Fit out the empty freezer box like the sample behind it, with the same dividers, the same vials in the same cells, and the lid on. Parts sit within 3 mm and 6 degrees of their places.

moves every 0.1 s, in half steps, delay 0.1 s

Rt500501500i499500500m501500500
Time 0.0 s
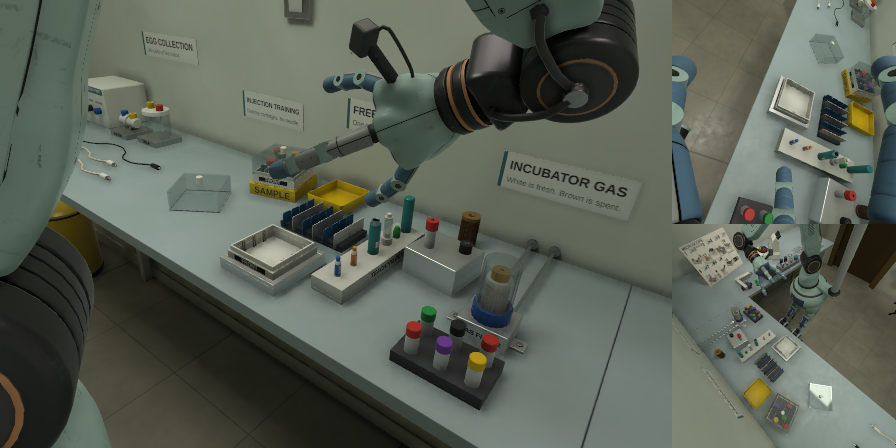C528 R500537367431549553561501579142t500418647i571541647m429541647e477453312

R500504500496500500500t500512500i490494500m510494500
R501512502489502502500
R503518505483502503500t500511499i491495499m509495499
R503520505479502503500t500507499i491495499m509495499
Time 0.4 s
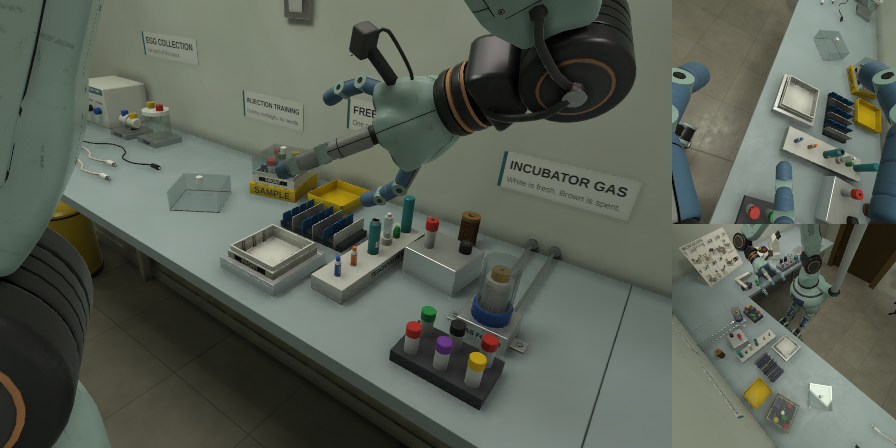C528 R500538367431551551562506578125t500429647i561535647m439535647e477454312

R504524507476504503500t500506500i490495500m510495500
R504528507472506503500t500505500i490494500m510494500
R507532508468506500500t500506500i489494500m511494500
R508534509466506501500t500507500i490494500m510494500
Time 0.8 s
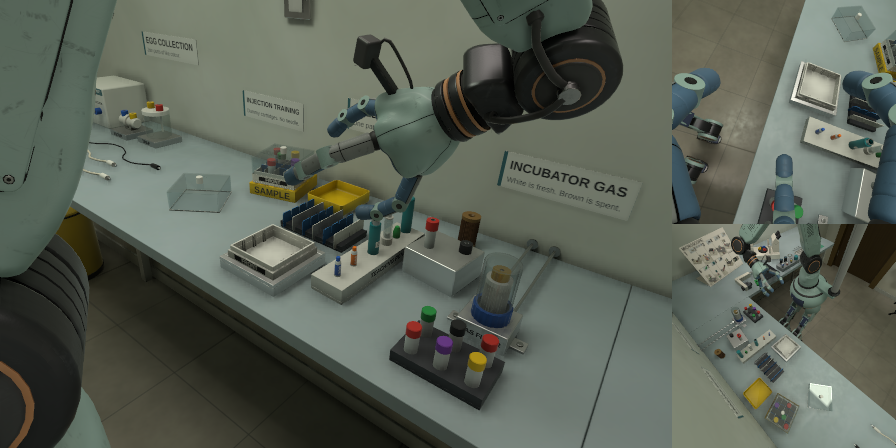C528 R501544368431559542564523574104t500437647i551529647m449529647e479455314

R509532511467508499500t500508500i490494500m510494500
R509532511466510497500t500508500i490494500m510494500
R509532511467510496500t500508500i490494500m510494500
R510532513468510493500t500509500i490494500m510494500
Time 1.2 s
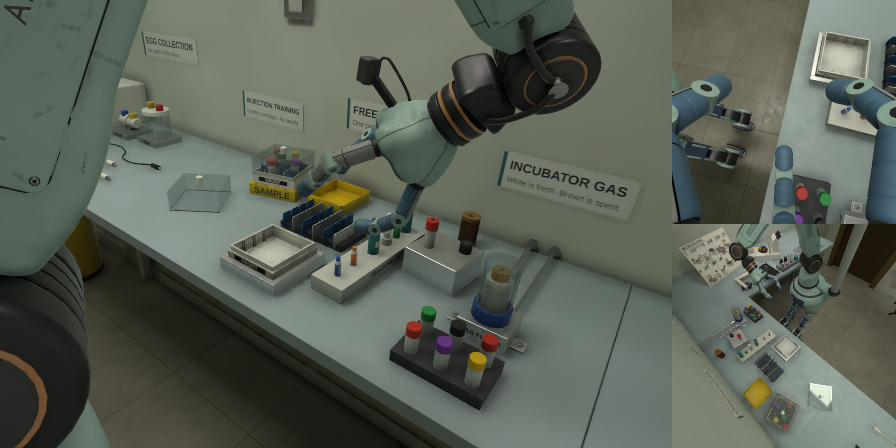C528 R503552370434569530568539562079t500446646i539522647m461522647e482457318

R512530516468512493500t500510500i490494500m510494500
R512530516469512490500t500512500i490494500m510494500
R513528518471514489500t500512500i489494500m511494500
R514528520472514488500t500512500i489494500m511494500
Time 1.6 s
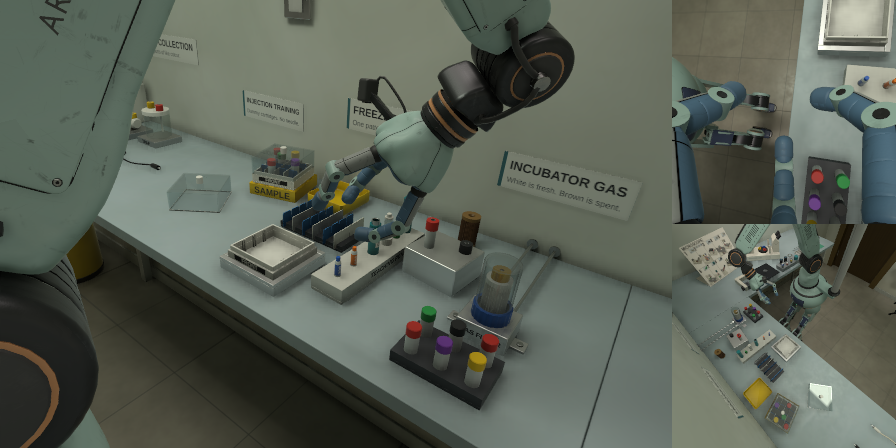C528 R505559374440578518575548545053t500459647i527516647m473516647e484459322

R516526523471514487500t500512500i489494500m511494500
R515526526472516484500t500512500i495497500m505497500
R514524529475518482500t500512500i495497500m505497500
R515522530478518483500t500512500
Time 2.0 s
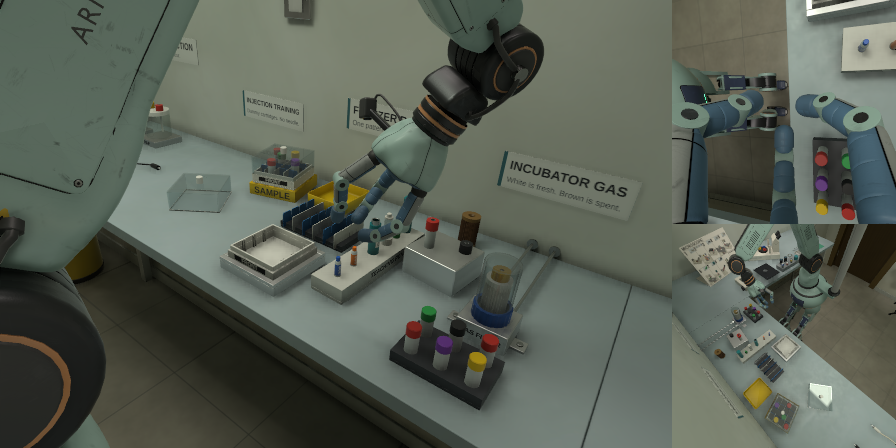C528 R509565379450586507584547526027t500474647i517510647m483510647e485461327

R515522533480520482500t500504499i492495497m508495497
R515520538481520479500t500513493i479488488m521488488
R515518542482522478500t500505498i494496497m506497497
R515516545487522478500t500511496i490494494m510494494
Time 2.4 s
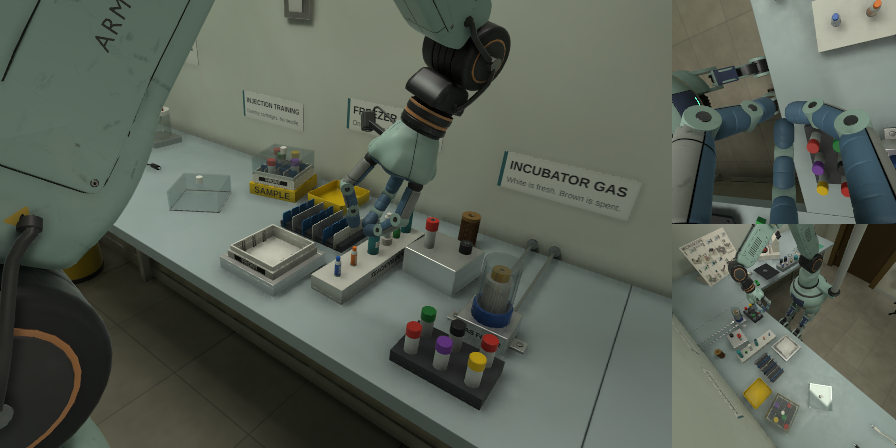C528 R512569386463593499593537506001t500486643i506503642m494503642e485464332

R512514548489522477500t500495503i503504503m497504503
R511512554490524476500t500495503i507506504m493505504
R508510560495524475500
R505508564497524476500
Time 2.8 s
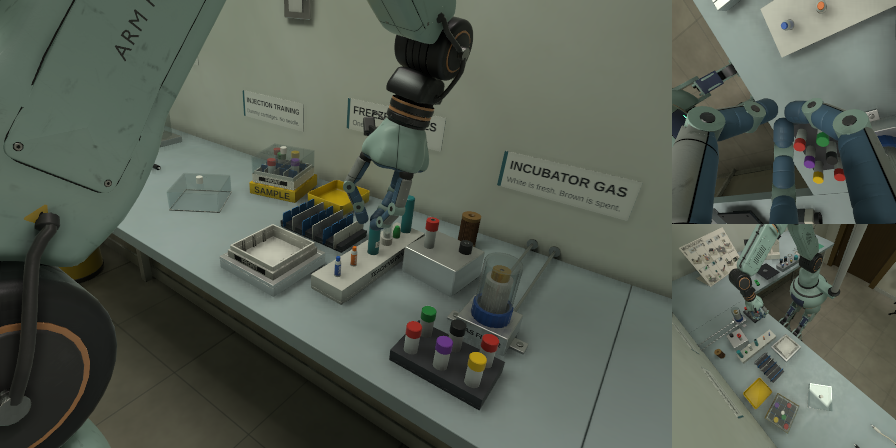C528 R515573397479598496597520487009t500485645i510506645m490505645e484466338

R501506569502526476500t500500501
R498504571505526476500
R492502577507524477500m499501500
R488500582510524478500
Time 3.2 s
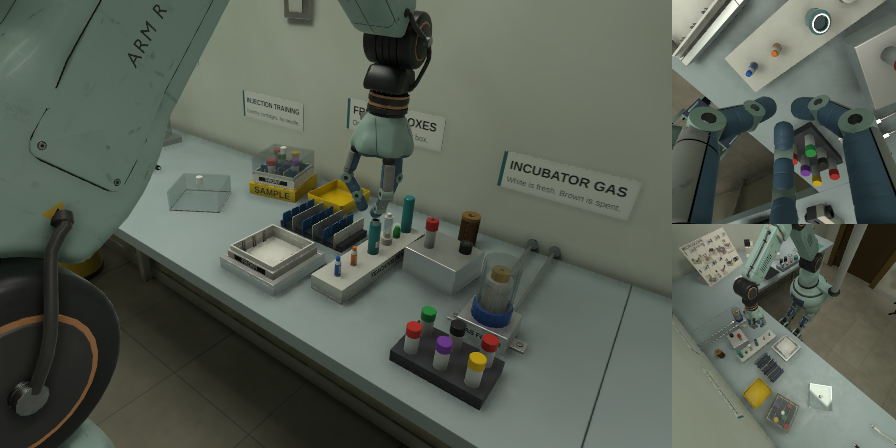C528 R516574412496600499595504468015t500484647i513508646m487507646e482469344

R482500587516526479500
R475500589518526483500
R470502587521524485500
R464506588523522489500
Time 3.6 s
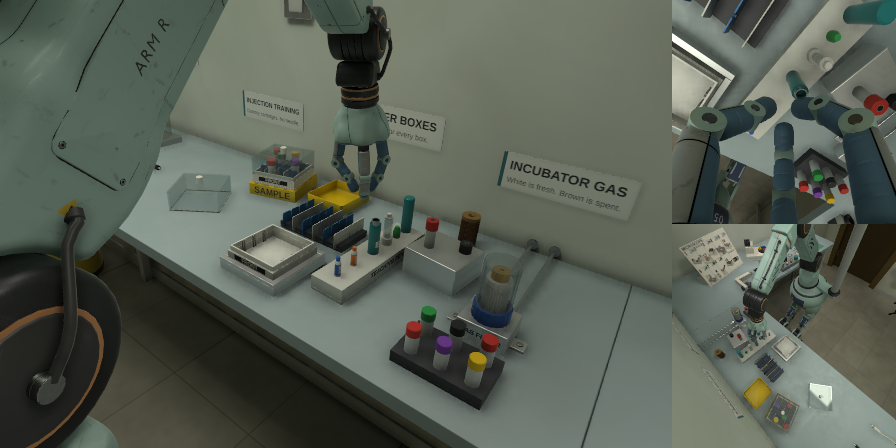C528 R511574432511599509587495451015t500484647i513508646m486508646e478473351

R460518582523518491500
R459534573522516494500
R471552549516512495500
R487564521
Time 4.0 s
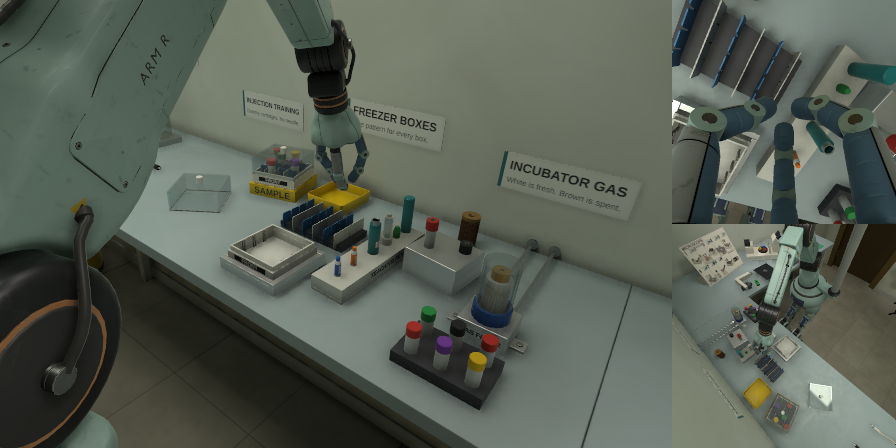C528 R503579449519596522579499439015t500484647i513508646m486508646e473478358

R498560504
R502546499
R501528497
hold
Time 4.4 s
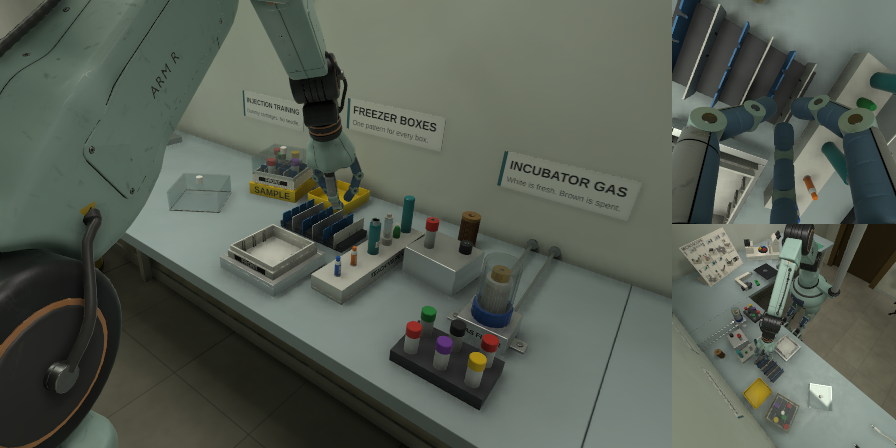C528 R502591450520595524578499438015t500484647i513508646m486508646e474483363

hold
hold
hold
R503514505501500502500
R503528510
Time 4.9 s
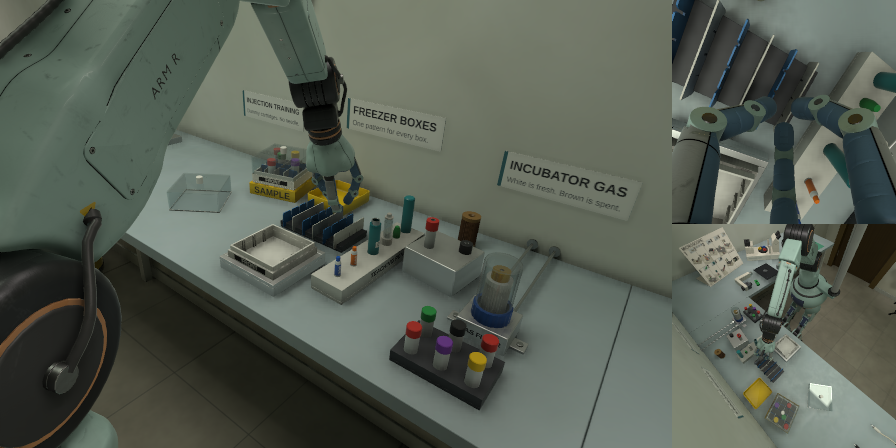C528 R502591450520595524578499438015t500484647i513508646m486508646e474484364

R502536511501500502500
R502536511
R501530506503500501500
R499528503
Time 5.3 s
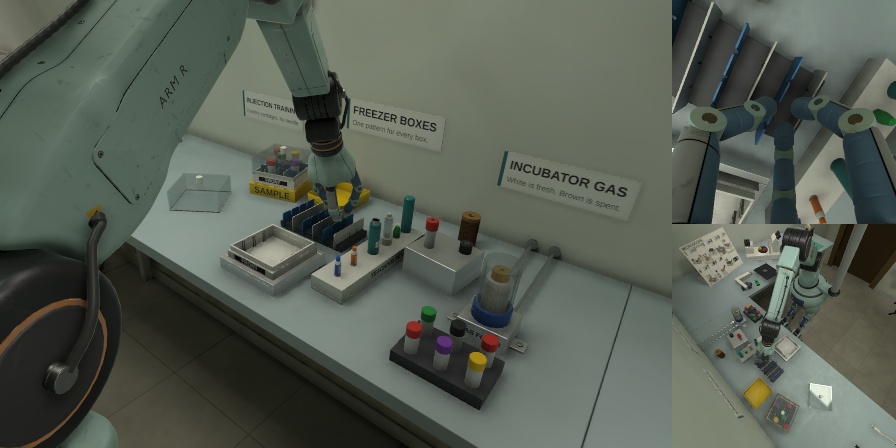C528 R503598452519595524578501438015t500484647i513508646m486508646e475488367

R500526500
R500524500
R500514500
hold
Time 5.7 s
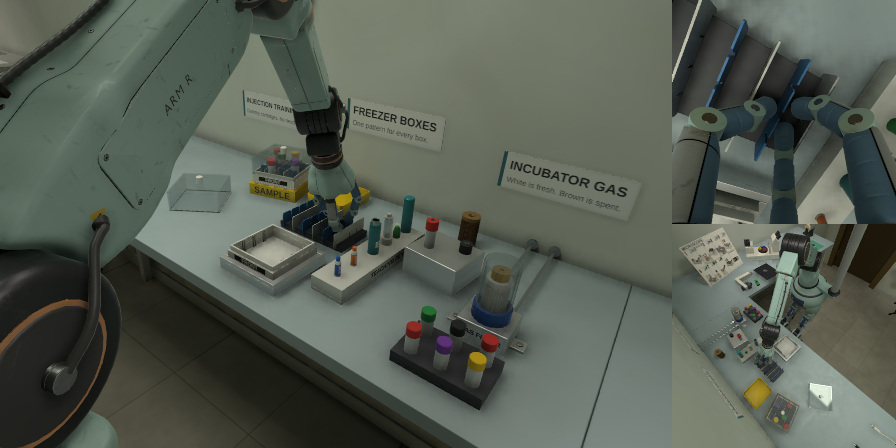C528 R503604452518595525578501438015t500484647i513508646m486508646e476491369

hold
hold
Rt500505500i496497500m504498500
hold
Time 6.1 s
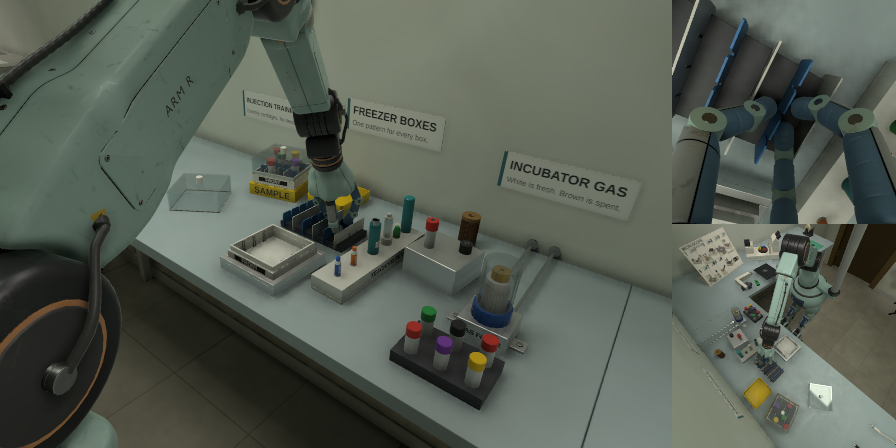C528 R503604452518595525578501438015t500484647i513508646m486508646e476491369

Rt500505500i496497500m504498500
Rt500505500i496497500m504497500
Rt500505500i496498500m504498500
Rt500501500i499500500m504497500
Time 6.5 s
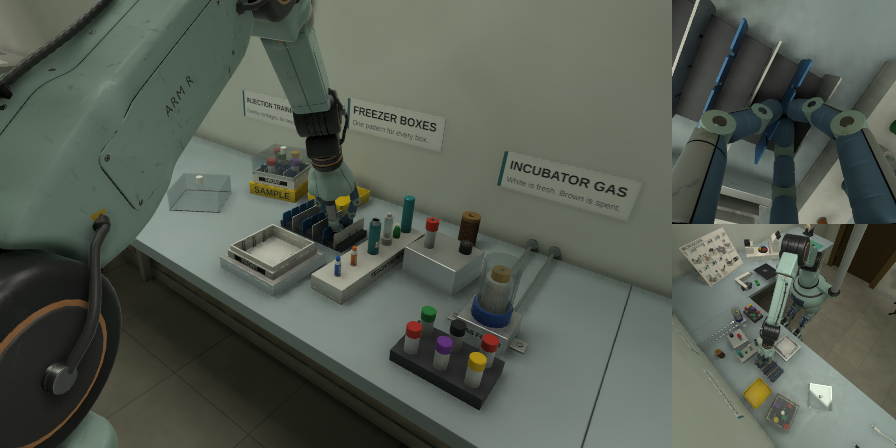C528 R503604452518595525578501438005t500490647i509505647m490506647e476491369

R500502500m505497499
Rt500503499i498498499m502498499
Rt500516492i483489489m516490489
Rt500527482i469482474m529483474
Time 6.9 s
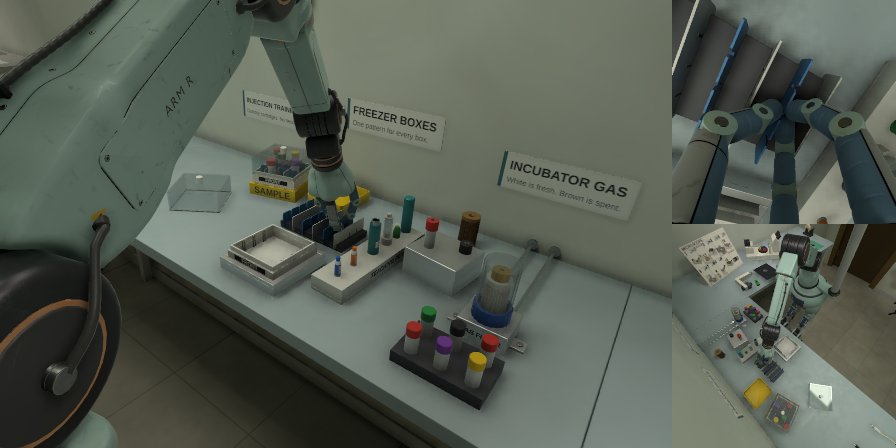C528 R503604452518595525578501438002t500490648i508505647m493505647e476491369

R500500500t500534473i463478460m536478460
Rt500533474i465478462m535478461
R500488500t500532475i465478462m535479462
R500470500t500531476m534479463
